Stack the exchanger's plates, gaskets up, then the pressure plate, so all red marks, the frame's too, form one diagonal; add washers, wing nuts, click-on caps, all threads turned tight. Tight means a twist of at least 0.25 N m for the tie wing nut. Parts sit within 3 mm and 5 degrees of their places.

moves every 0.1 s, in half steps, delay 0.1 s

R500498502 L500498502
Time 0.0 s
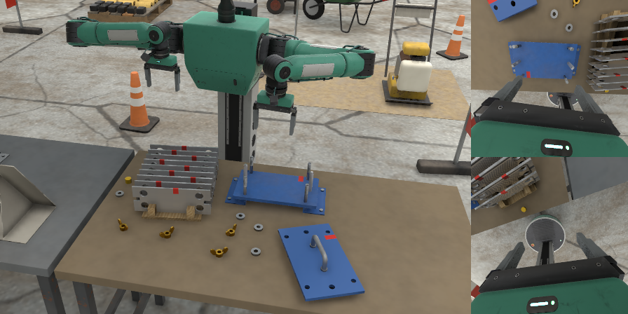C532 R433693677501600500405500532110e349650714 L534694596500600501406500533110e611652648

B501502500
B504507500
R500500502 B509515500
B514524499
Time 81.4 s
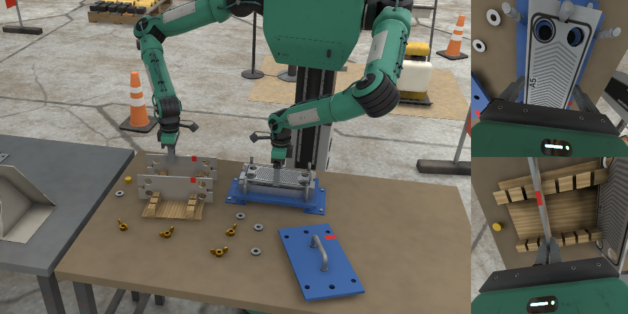C532 R445740620499600501494501400005e421643699 L541741598501600500519500598100e597636543

L501510502
R503496501 L503502501500500500511
R503478501
R503452501
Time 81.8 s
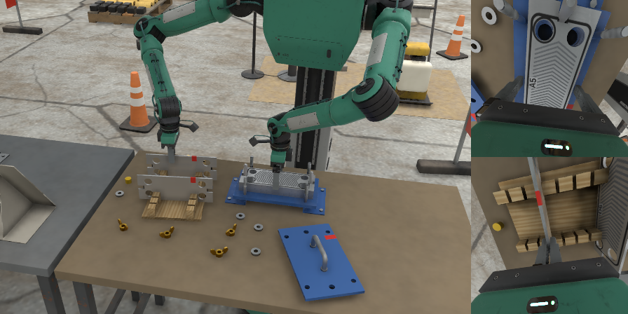C532 R445739620499600501494501400005e421642700 L541743598501600500519500598110e598638544

R503418501
R503396501500502500500 L504496501
R508392497501506497500 L503486501
R514402493504512494500 L503472501501498502500
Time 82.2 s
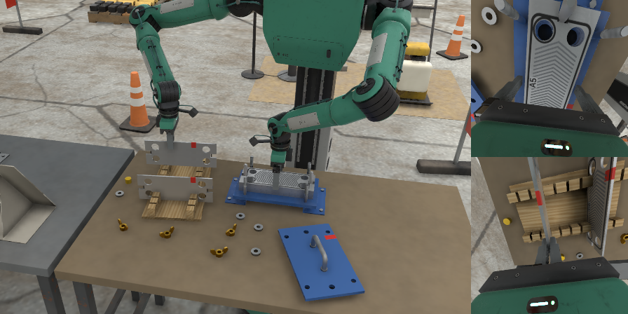C532 R445722620499600500493500400005e418633701 L541743598501600500519500598110e598638543

R532426483512530485500 L497444499501494502500
R550454468520548478500 L493420498504488505500
R565476456526562472500 L477418493512470511500e531464481
R574484449529568469500 L460430488520452516500e549482481
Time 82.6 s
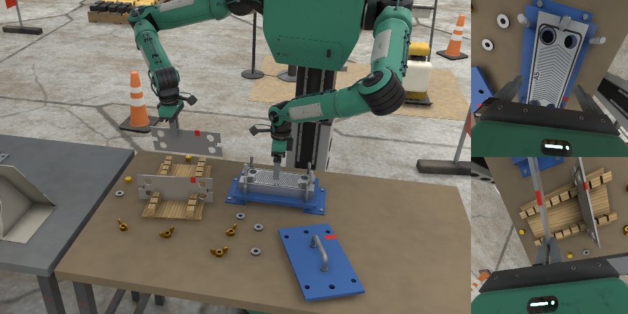C532 R453709615512599509468513406005e417633697 L540730598498600502513498599110e601632541

R577486446529572467500 L445444483527438523500e561508487
R577486446529572467500 L439452483530430526500e566528494
R577486448531572466500 L436454480532426527500e564538501
R577484446529572467500 L436454480532424527500e557544506
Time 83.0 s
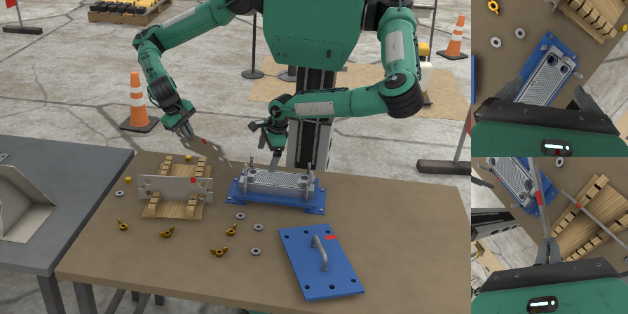C532 R468707603541590516433542439005e422651686 L528718594478596516469477592110e612632538

R572484444528572469500 L435454476530426526500
R568486445528568469500 L434454474530426526500
R553486457521552474500 L436454473531426528500
R536490471515536482500 L438456473531426528500
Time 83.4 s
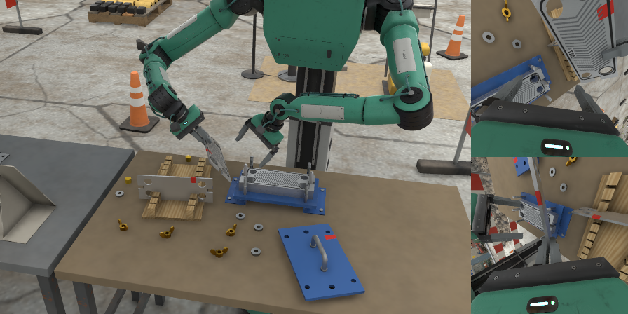C532 R483704592566575506426566487005e428662680 L513709588452586517434451557110e623642540

R521494487508520491500 L440454472528428526500e515574537
R509496497 L444458473525434523500e501570540
L459468480519450519500e497558535
L475480489513468513500e496540527
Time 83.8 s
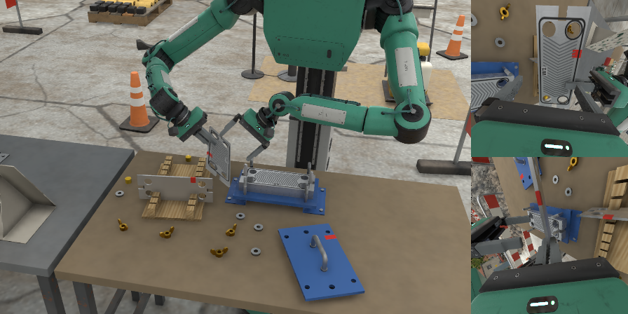C532 R486704589570571501429570500005e431665680 L501700582432573504427432509110e626657548

L490490497506484506500
L500496500
L504500501498500501500
L503498501
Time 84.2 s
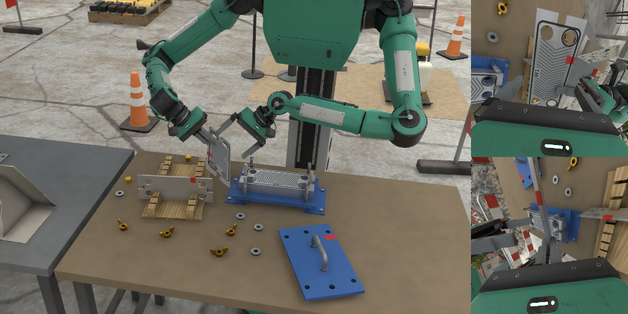C532 R486704589570571501429570499005e431665680 L498699581429571500429429498110e626663551

hold
L496504501
L488512502
L477524501
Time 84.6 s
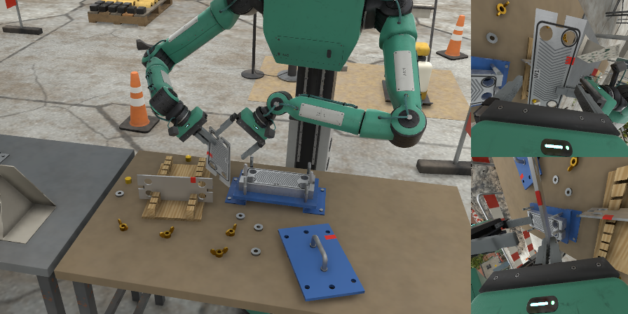C532 R486704589570571501429570499005e431665680 L497699581429571500429429499110e626663551

L469532502
L470532500
L475524500
L487512500
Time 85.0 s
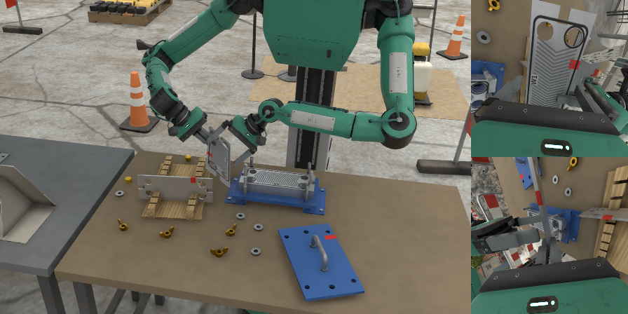C532 R486704589570571502429570499005e431665680 L490706581429571500429429499110e619666554

L499504503498502501460
L503500501498502501460
L503498501500500500460
L503498501500500500490
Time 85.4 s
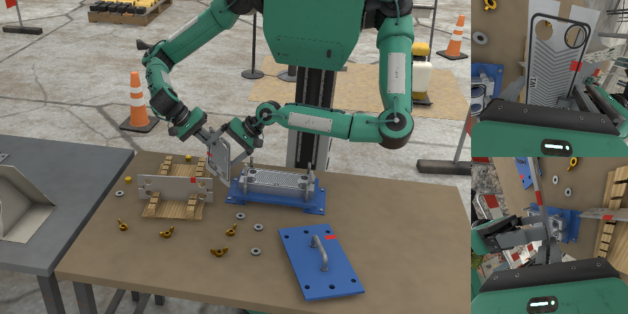C532 R486704589570571501429570499005e431665680 L490707581429571500429429500100e619667555

L503498501500500500490
L503498501500500500490
R503498503500500500517
hold
hold
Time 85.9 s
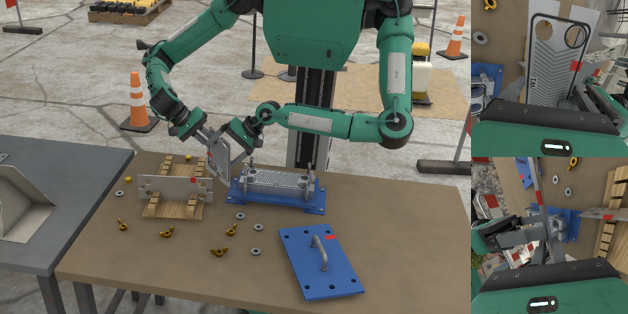C532 R486704589570571502429570500022e431665680 L490707581429571500429429500099e619667555

hold
R500496500
R490484501
R475472502498498501500
R456468502495490504500 L510500503497506499500e498486488
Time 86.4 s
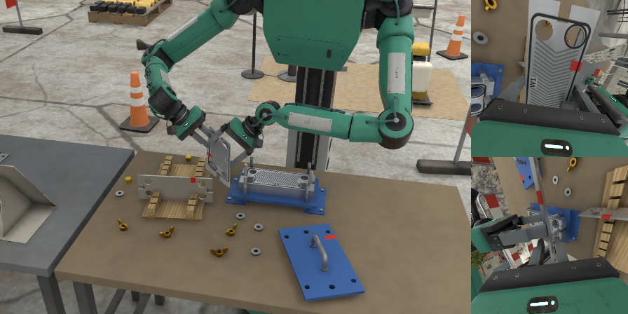C532 R484702589570571501429570499022e430664680 L490707581429571500429429500099e618667555

R442474503491480510500 L518504509494514496500e502474480
R439504502484460520500 L537510517486532490500e505452466
R443536500476442527500 L557518525479552482500
R445554500473430532500 L574524530473566477500
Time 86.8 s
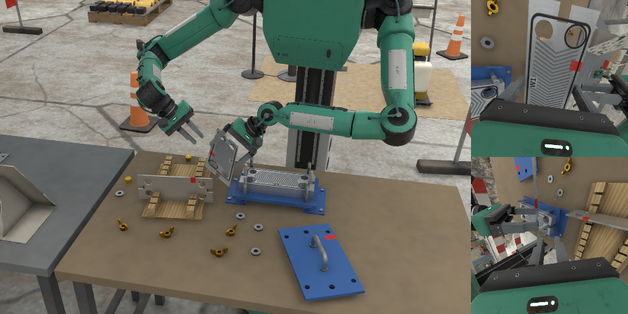C532 R472700589562578509425562477022e427660678 L494709583434575506427434517099e619662551

R442558499471426533500 L581526532470572474500
R439560500468424536500 L584528535469574472500
R436560499468424536500 L585528532469576472500e469420471
R437556496467426534500 L585528532469576472500e462426477
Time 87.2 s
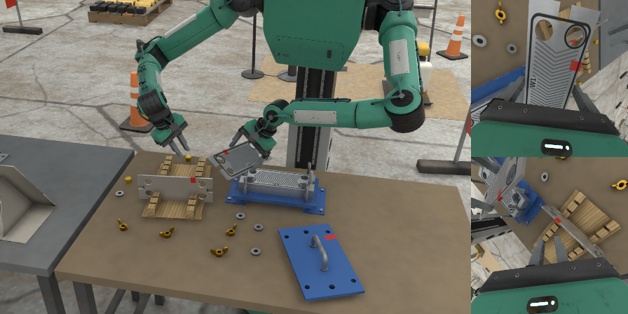C532 R459713588535592516439535429022e426659672 L511716589455588518438455565099e618645542

R440556493469426534500 L586528530469576472500e457436485
R447552493471430533500 L588528527469576472500e451442492
R453542493474440528500 L586526523470576474500e446446497
R469526496483460518500 L580524523470572474500
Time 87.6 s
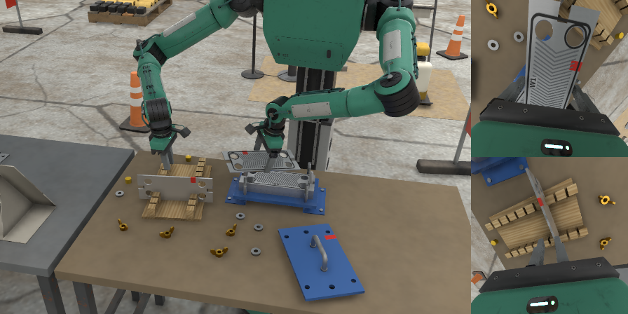C532 R446725587506600506479508402022e425657673 L528722595482597514478482596099e610631538

R485512499491480510500 L570520520473564477500
R497504499496492506500 L551514514480544484500
R502500499 L532508508488526489500
L516502503494512496500
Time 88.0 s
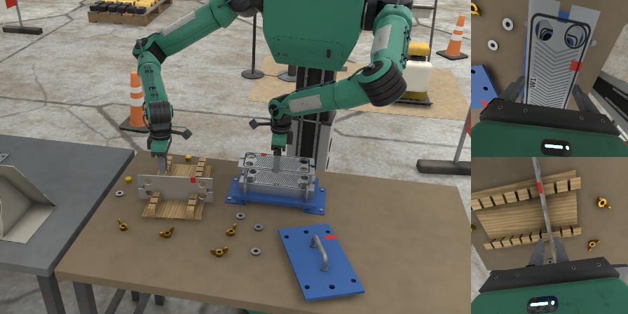C532 R443728586499600501494500400022e424655675 L540726598499600501516499599099e599625539

hold
hold
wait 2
R503508503 L503508503
R503522501 L503520503500502500500
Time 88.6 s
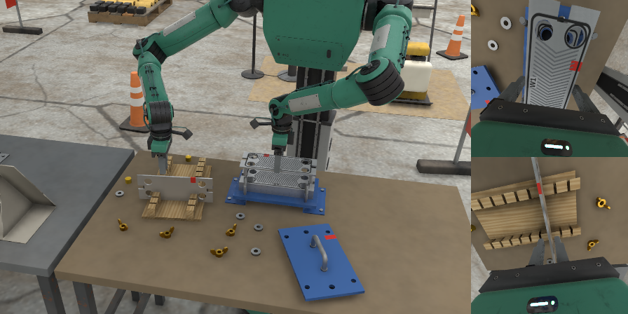C532 R443728586499600501494500400022e424656675 L541726598500600500519500598099e597624540

R503540501 L503524501
R503550501 L502524499
R505544502 L504528501
R504528501500500500478 L504534501
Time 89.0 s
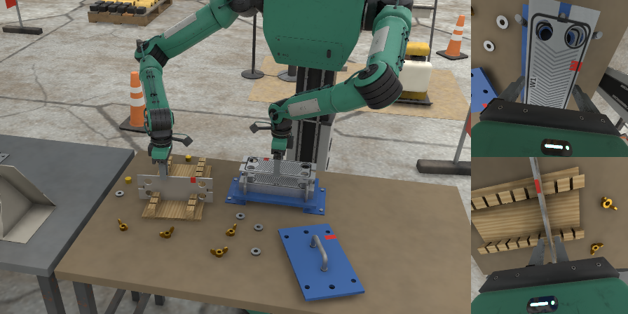C532 R443735586499600501493501400022e426659675 L541731598501600500520500598099e597628541

R503512501 L503538501
L501538502e505536509
L503528501e513538508
L504514501e516530505
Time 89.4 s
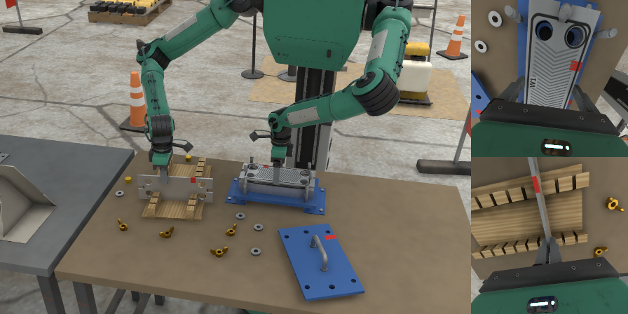C532 R443739586499600501494501400004e427660674 L541739598500600500520500598099e597634543

R503498501 L503504501e511514501
R503494501 L503500501500500500511
R503472501
R501446502
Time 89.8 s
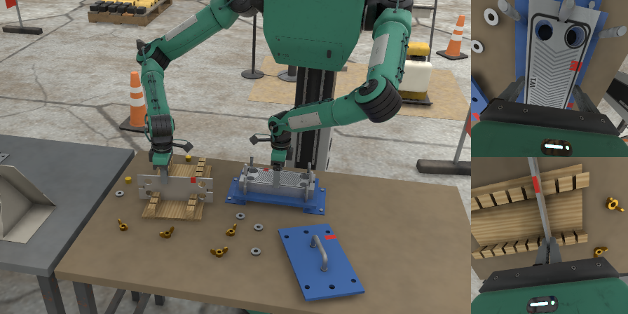C532 R443739586499600501493501400004e427660674 L541741598500600500520500598099e600638543

R503414501
R505394502499502498500 L503494501
R510392503501506497500 L503474501
R516404505506514494500 L500450500501496502500
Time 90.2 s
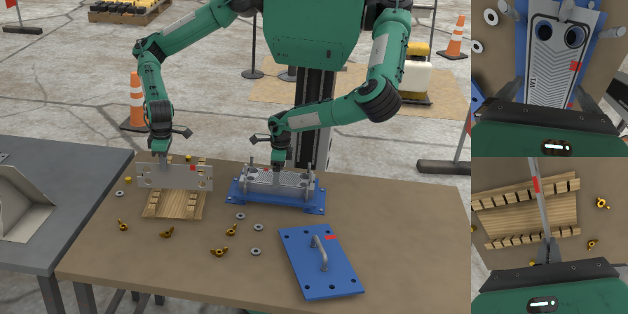C532 R443724586499600500493500400004e423654676 L541741598501600500520500598110e600638543

R536432507514532485500 L489428498506484506500
R556458508521550476500 L477416493512470511500
R573478509528564469500 L459426486520452516500e549482483
R577484508529570469500 L446444485527436523500e560510490
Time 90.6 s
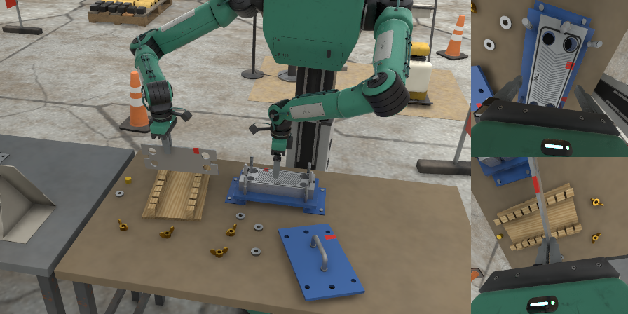C532 R450709587510599508472511405004e422652673 L539728597496600504509496600110e604632540

R579488509529572469500 L437454482530426526500e562526496
R581488508529572467500 L436456480530426526500
R578486507531572466500 L435454478531426528500
R578486505531572466500 L435456478531426528500
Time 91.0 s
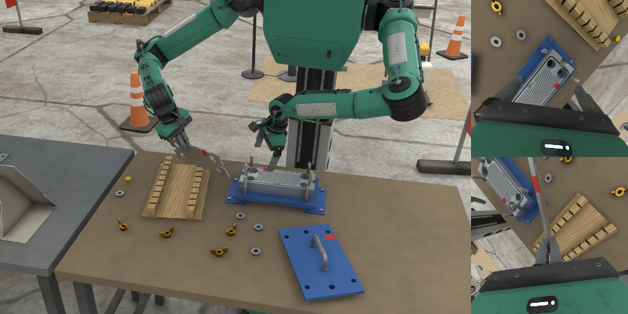C532 R466707588538591516434539435004e426659671 L526717593475595517463474589110e616635538

R577484503529570467500 L434454474531424528500
R572486501526566470500 L433454472531424528500e530562526
R555488500521552476500 L435454471531426528500e521568531
R537492502514534485500 L438454473530428526500e511574538
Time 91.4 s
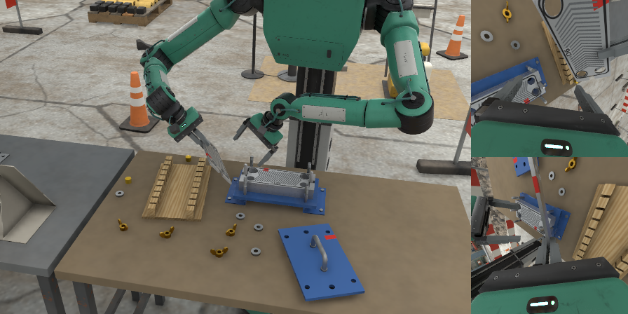C532 R481704589564577507425564483004e430665677 L511708588448584516431448550110e625648543

R517494500508516491500 L449460473527436523500e504572541
R507496502 L461468479519450519500e498560539
L477482489511470513500e496538527
R503498501498500501500 L490490497504486507500
